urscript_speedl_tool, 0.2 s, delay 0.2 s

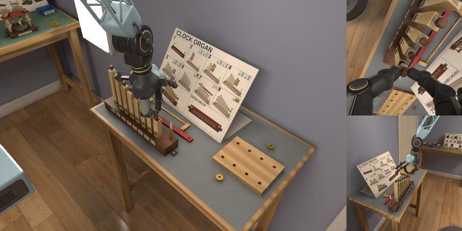R -61 625 702, 17 98 10, 31 -15 94, 11, tips 0 -19 176, 30 115 164, 0 15 178, -30 116 164. Camera 796, 0 68 73, 100 0 0

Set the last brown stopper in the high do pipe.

speedl(in_tool([-0.002, -0.003, 0.018, 0.08, -0.03, 0.06]), a=5)
rq_move(255)
set_thumb([0.000, 0.000, 0.000])
set_index([0.000, 0.000, 0.000])
set_middle([0.000, 0.000, 0.000])
set_ring([0.000, 0.000, 0.000])
